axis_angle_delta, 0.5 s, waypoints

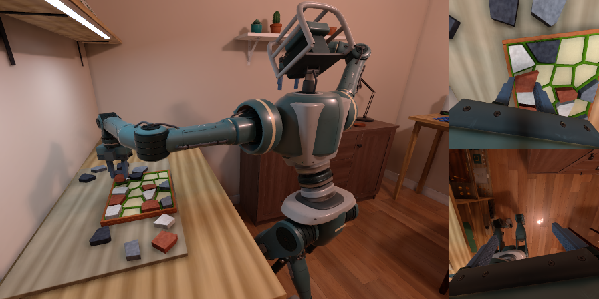R 340 -241 360, 0 0 -100, 0 -100 0, 110. L 364 614 76, 0 -1 -100, -55 -83 1, 40. Base. Camera -488 663 462, 80 -49 -36, -53 -85 -1

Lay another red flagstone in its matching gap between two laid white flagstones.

right position: 0.0 0.0 0.0
left position: -0.4 0.6 -0.7; rotation: 0.00 0.00 1.00 4.0; gripper: 3.2
base: 0.0 0.0 0.0
